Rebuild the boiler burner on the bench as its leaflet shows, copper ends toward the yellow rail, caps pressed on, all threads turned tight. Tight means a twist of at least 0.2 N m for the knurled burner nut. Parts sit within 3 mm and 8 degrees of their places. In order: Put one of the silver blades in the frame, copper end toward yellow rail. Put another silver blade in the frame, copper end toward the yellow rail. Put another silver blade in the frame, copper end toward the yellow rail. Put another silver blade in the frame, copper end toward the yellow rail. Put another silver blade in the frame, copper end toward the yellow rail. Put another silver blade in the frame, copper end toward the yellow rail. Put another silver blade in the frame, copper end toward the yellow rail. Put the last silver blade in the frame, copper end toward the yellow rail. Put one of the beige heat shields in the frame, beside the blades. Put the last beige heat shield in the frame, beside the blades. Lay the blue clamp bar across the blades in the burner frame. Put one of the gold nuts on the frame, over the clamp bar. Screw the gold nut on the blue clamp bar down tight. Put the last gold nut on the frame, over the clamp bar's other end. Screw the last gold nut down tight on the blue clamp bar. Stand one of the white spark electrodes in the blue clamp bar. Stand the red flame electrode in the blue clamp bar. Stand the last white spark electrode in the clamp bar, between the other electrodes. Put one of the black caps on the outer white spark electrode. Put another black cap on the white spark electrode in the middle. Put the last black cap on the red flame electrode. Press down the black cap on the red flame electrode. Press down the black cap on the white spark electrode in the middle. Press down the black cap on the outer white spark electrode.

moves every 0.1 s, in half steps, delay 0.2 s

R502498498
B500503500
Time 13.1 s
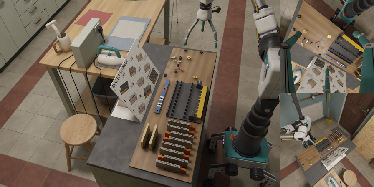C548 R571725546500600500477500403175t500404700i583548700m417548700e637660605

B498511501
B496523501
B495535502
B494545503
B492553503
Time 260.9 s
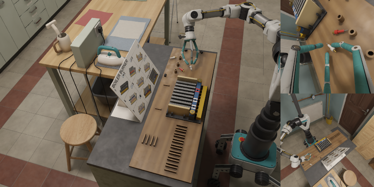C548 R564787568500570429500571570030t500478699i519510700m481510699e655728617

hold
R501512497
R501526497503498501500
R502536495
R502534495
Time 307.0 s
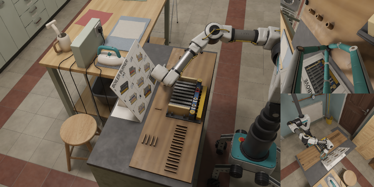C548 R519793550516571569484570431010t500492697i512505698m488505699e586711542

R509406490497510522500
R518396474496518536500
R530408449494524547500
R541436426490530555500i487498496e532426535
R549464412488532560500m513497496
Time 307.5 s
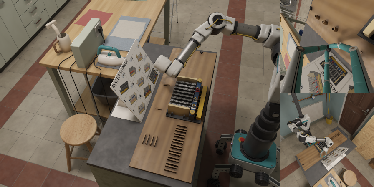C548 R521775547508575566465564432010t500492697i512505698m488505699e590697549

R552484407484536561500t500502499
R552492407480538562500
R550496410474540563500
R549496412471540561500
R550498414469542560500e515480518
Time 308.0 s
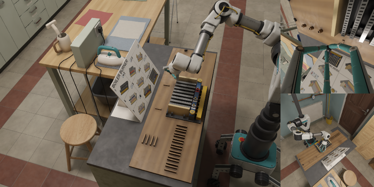C548 R530771527487581557426530440010t500492697i512506698m488505699e595686555

R549498412466542559500m514498495
R549498412462542559500
R549498412458542555500t500502500
R550500414457542552500m513498496
R548500410454540549500
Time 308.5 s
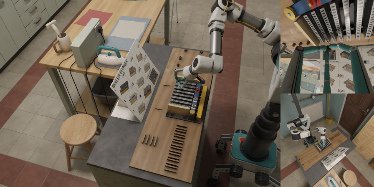C548 R539771508465583543409480465010t500492697i512506698m488505699e598683558

R550500408452540545500
R550500403454536542500m513497495
R552502403454534538500m514497495e481520471
R550502403460530531500t500501499e478518461
R547502411465524526500e479516454
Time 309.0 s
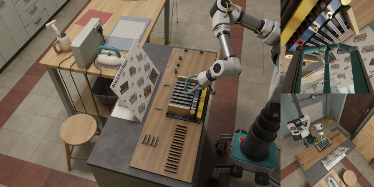C548 R548771488447580528417444503010t500492698i512506698m488505699e595686555

R538504423474516518500m513498496
R528506441484510510500t500501500
R518506462
R510504480496502501500m514497495
Ri487498496
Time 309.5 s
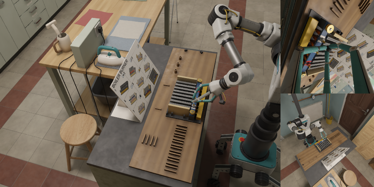C548 R555772472440578520426437524010t500491697i512506698m488505699e591689545

hold
hold
R501498497502500499500
R501502496504500494500
R500506494507500491500
R500508494507500491500
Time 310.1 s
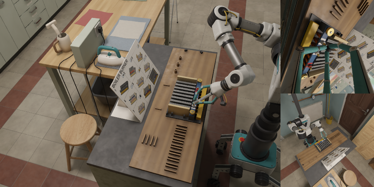C548 R556772471440578520426437524010t500491697i512506698m488505699e591690544

R501508496
R501508497m514498495
R501510497t500501500
R501510497
R501510497
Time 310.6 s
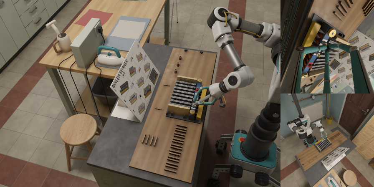C548 R556775471444580523423440522010t500491697i512506698m488505699e590691542

R501510497
R501510497
R501508497
R501506497
R501504497
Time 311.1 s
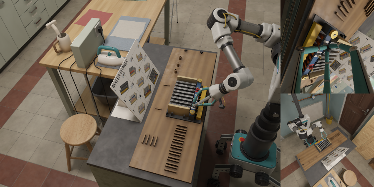C548 R556777471444580523423440522010t500491698i512506698m488506699e590692542

hold
hold
Ri487498496
hold
hold
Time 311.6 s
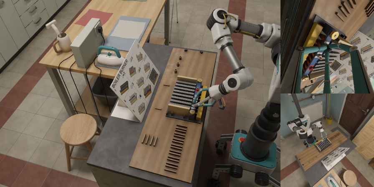C548 R556778471444580523423440522010t500492698i512506698m489506698e589692541

Ri493499498m507498498
Ri500499500m501500500
Rt500499500i501500500m499500500
Rt500498500i501501500m499501500
Rt500497500i501501500m498501500
Rt500496500i502502500m498502500
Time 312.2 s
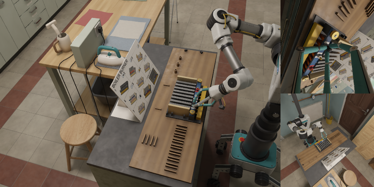C548 R556778471444580523423440522013t500491698i514507699m487507699e589692541

Rt500492501i504503500m496503500
Rt500492501m497502500
Rt500494501
Rt500497501i500500501
Ri500500501m500501501
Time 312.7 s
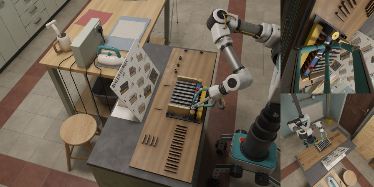C548 R556778471444580523423440522027t500481699i518510699m483509699e589692541

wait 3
R501482497
R501466497
R501444497
R501436497
R501448497
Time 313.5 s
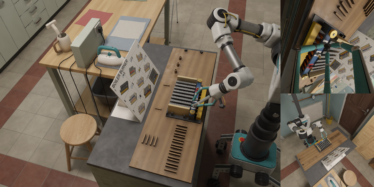C548 R556773471444580523423440522027t500480699i518510700m483510700e590690542

R501470497e508478505
Re504488501
hold
hold
hold
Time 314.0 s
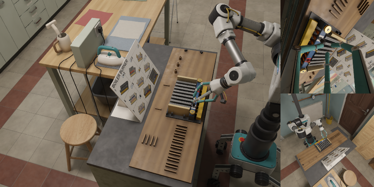C548 R556767471444580523423440522027t500480699i518510700m483510700e592686543

B498497501
B492488504
B484475507
B477462510
B472454513
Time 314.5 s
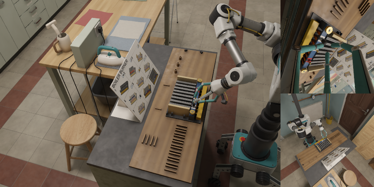C548 R559767471444580523423440521027t500480699i518510700m483510700e596686545

B470451514
B470453513
B474460512
B480470509
B488483505
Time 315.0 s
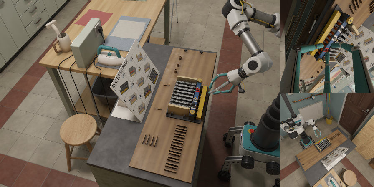C548 R582767486443580519422440518027t500480699i518510700m483510700e612686558

hold
hold
hold
hold
hold
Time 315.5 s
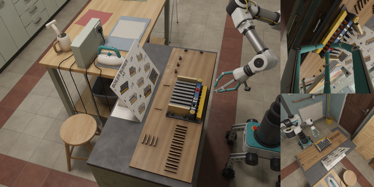C548 R587767486443580519422440517027t500480699i518510700m483510700e619686560

hold
hold
hold
hold
hold
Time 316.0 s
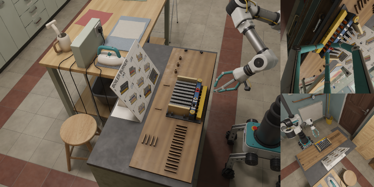C548 R588767488443580519422440517027t500480699i518510700m483510700e619686562

R501498512498500499500t500499501i501501500m499500500
R501498531495502497500t500499501
R503498560488504495500t500499500
R500500581483506492500
R501498604474510489500
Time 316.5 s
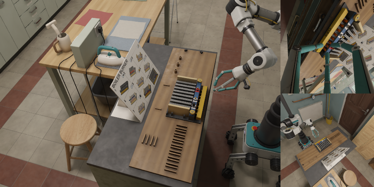C548 R587767492444581517421441519029t500479700i519511700m482510700e620687569

R499498621469512486500e565536683
R500498631463516481500e588546691
R501498633460518478500e610554687
R498498632459520474500e622556671
R497498628459520472500e633554653
